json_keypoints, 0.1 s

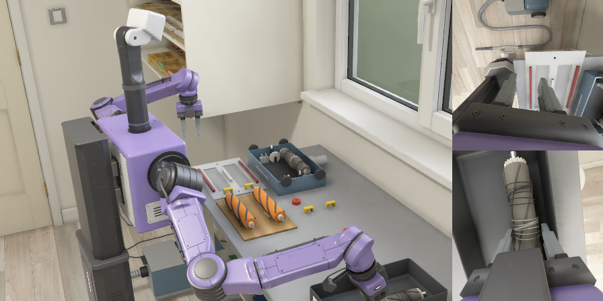R 401 -648 29, 34 -4 -94, -11 -99 1, 52. L 355 381 157, 0 0 -100, 94 -33 0, 42. Base. Camera -382 -1545 964, 38 84 -40, 90 -44 -6
{"right": {"points": [360.6, -642.6, 141.5, 405.1, -611.7, 28.5, 397.2, -683.5, 28.8]}, "left": {"points": [355.2, 380.6, 276.9, 384.6, 370.3, 156.9, 326.1, 390.8, 156.9]}, "base": [0.0, 0.0, 0.000]}

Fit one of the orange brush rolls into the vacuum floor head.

{"right": {"points": [360.4, -641.3, 173.3, 405.0, -610.3, 60.3, 397.1, -682.2, 60.7]}, "base": [0.1, 0.0, 0.000]}
